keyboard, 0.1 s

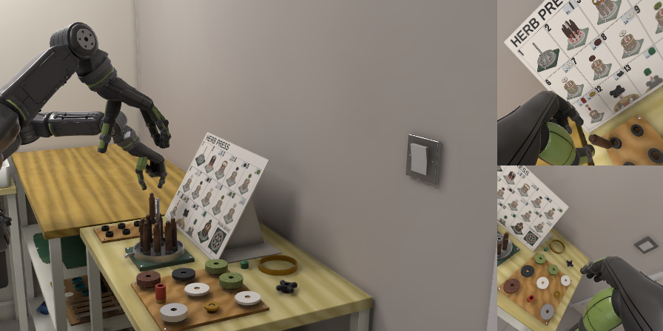R -228 244 1142, 0 100 0, 86 0 52, 96, tips 15 -12 123, 21 106 124, 4 106 125, -13 107 122, -28 104 102. L -290 497 1733, 0 100 -1, -90 0 -43, 19, tips 15 -23 124, 15 -71 126, 6 -43 74, -10 -40 66, -21 -39 59. Base. Camera 614, 0 24 97, 100 0 0

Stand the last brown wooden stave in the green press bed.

L> f3 x2 thumb 0 -2 0 index 0 3 0
